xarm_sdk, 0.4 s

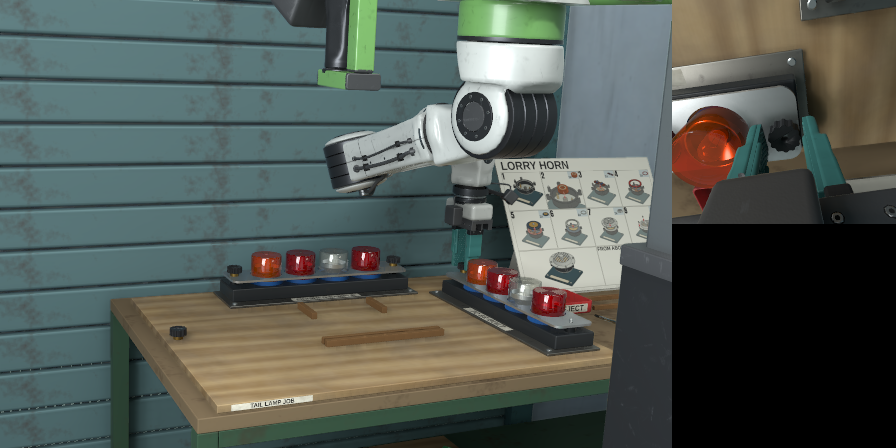R 801 -260 80, 0 0 -100, 100 5 0, 33. Base. Camera -745 737 511, 89 -41 -20, -41 -91 5
arm.set_servo_cartesian([801.1, -259.6, 80.1, -179.9, -0.1, 92.7])
arm.set_gripper_position(301)
base.move(0.0, 0.0, 0.0)

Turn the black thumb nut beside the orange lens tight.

arm.set_servo_cartesian([800.9, -258.8, 80.7, -179.9, -0.1, 90.7])
arm.set_gripper_position(138)
base.move(0.2, 0.1, 0.0)
